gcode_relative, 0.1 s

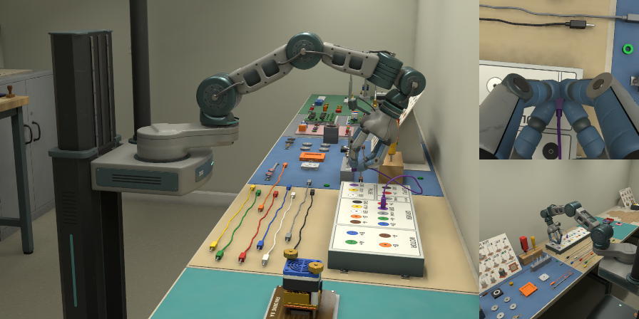R 585 109 105, -48 -4 -88, 55 76 -34, 7, tips 0 -8 157, 10 0 157, 0 18 155, -17 0 156. Base. Camera 617 -1551 525, -21 95 -24, 98 22 1

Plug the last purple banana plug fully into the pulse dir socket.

G91 G1 X-0.2 Y0.4 Z1.3 A0.0 B0.0 C0.0 S0.0
M100 (thumb) 0.0 1.6 -1.6
M100 (index) -2.4 0.0 -2.5
M100 (middle) 0.0 -2.5 -2.0
M100 (ring) 2.9 0.0 -2.3
